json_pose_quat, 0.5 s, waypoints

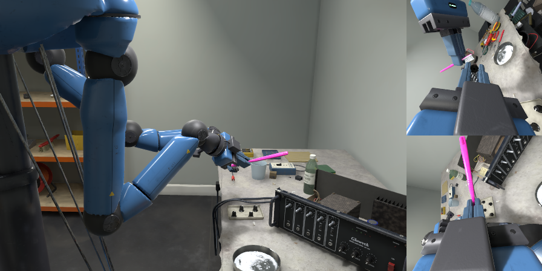R 488 -265 1010, 82 -13 -56, -52 -61 -60, 6. L 497 -212 980, -40 -90 -18, -17 26 -95, 18. Base. Camera -277 -909 1393, 65 71 -28, 74 -67 0
{"right": {"position": [0.488, -0.265, 1.010], "rotation": [0.151, -0.779, 0.417, -0.444], "gripper": 0.006}, "left": {"position": [0.497, -0.212, 0.980], "rotation": [0.215, -0.060, -0.764, 0.605], "gripper": 0.018}, "base": [0.000, 0.000, 0.000]}

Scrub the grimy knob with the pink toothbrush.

{"right": {"position": [0.490, -0.258, 1.014], "rotation": [-0.004, -0.788, 0.430, -0.441], "gripper": 0.000}, "left": {"gripper": 0.000}}
